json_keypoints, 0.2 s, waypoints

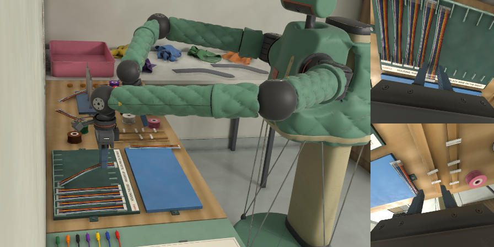R 727 39 868, -34 3 -94, -8 -100 0, 42. L 921 365 864, 0 0 -100, 0 -100 0, 26. Base. Camera 1078 1687 1545, -28 -89 -37, -96 26 9
{"right": {"points": [768.0, 35.0, 981.1, 729.7, 69.3, 868.4, 725.0, 7.8, 868.2]}, "left": {"points": [920.9, 364.6, 984.0, 921.3, 342.0, 864.0, 921.1, 388.0, 864.1]}, "base": [0.0, 0.0, 0.000]}

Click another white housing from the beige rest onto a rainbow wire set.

{"right": {"points": [805.3, -19.0, 946.4, 731.8, 18.8, 854.0, 726.0, -42.6, 854.1]}, "left": {"points": [911.9, 364.4, 955.4, 911.9, 354.8, 835.4, 911.8, 374.8, 835.5]}}
